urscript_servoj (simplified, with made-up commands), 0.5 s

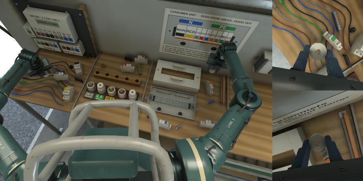R joints 88 57 -95 48 -90 73 -159, 563 -568 113, 18 -10 -98, -49 -87 0, 34. L joints 98 43 -107 64 86 -68 46, 642 371 154, 32 13 -94, 38 -92 0, 35. Torso joints 382. Base. Camera -1 -48 943, 50 -6 -86, -14 -99 -1
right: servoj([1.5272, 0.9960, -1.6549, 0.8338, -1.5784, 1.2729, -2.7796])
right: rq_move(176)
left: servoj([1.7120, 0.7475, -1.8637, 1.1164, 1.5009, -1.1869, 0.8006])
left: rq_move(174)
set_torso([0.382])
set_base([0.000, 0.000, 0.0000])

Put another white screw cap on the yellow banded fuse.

right: servoj([1.6312, 1.0419, -1.6810, 1.2594, -1.6500, 1.3562, -2.4960])
right: rq_move(254)
left: servoj([1.7109, 0.7479, -1.8641, 1.1173, 1.5003, -1.1851, 0.8013])
left: rq_move(255)
set_torso([0.383])
